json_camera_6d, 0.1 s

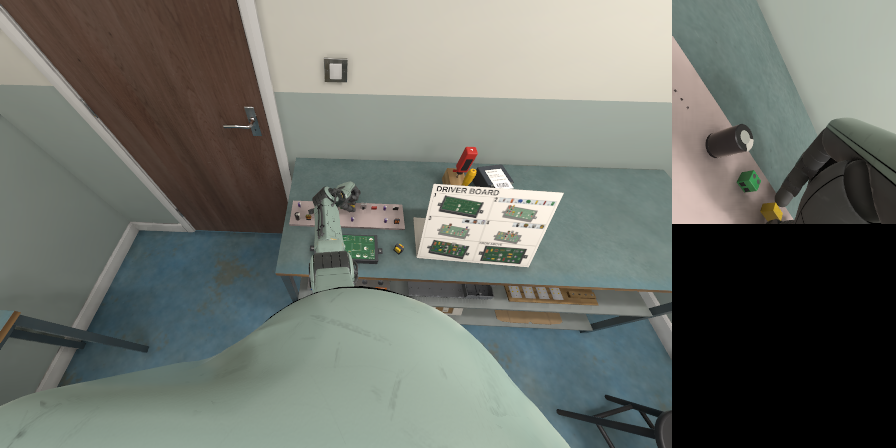R 72 -80 1123, 50 46 74, 8 -87 49, 6, tips 20 38 148, 21 74 151, 8 53 90, -13 49 79. Base. Camera 936, 0 -54 -84
{"arm": {"position": [0.072, -0.080, 1.123], "rotation": [-0.863, 0.186, 0.471, 0.078, -0.870, 0.487], "gripper": 0.006, "thumb": [0.020, 0.038, 0.148], "index": [0.021, 0.074, 0.151], "middle": [0.008, 0.053, 0.090], "ring": [-0.013, 0.049, 0.079]}, "base": [0.000, 0.000, 0.000]}

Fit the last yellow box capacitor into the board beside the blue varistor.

{"arm": {"position": [0.072, -0.080, 1.123], "rotation": [-0.863, 0.186, 0.470, 0.078, -0.870, 0.487], "gripper": 0.000, "thumb": [0.020, 0.041, 0.148], "index": [0.022, 0.067, 0.151], "middle": [0.008, 0.053, 0.090], "ring": [-0.013, 0.049, 0.079]}, "base": [0.000, 0.000, 0.001]}
